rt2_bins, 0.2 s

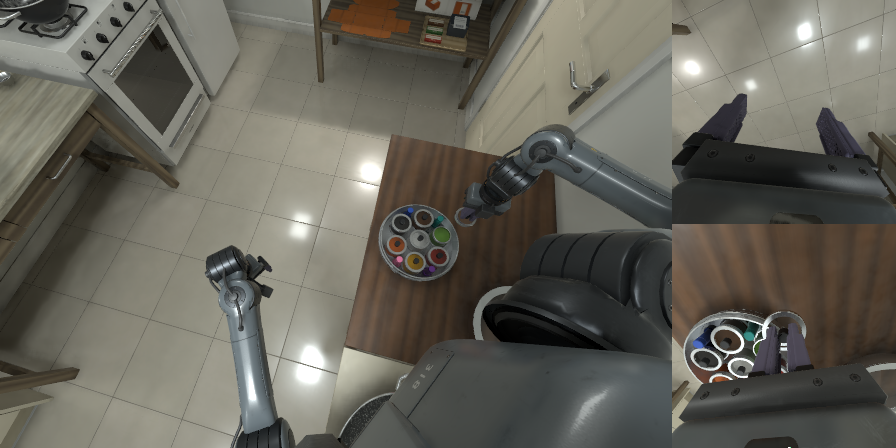R 136 -521 103, 0 0 -100, -89 -45 0, 14. L 462 33 14, 0 0 -100, 0 100 0, 94. Base. Camera 199 -40 805, 25 -26 -93, -72 -69 0

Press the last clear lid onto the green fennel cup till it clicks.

0 134 160 126 128 128 128 235 128 128 128 128 128 128 0 128 128 128
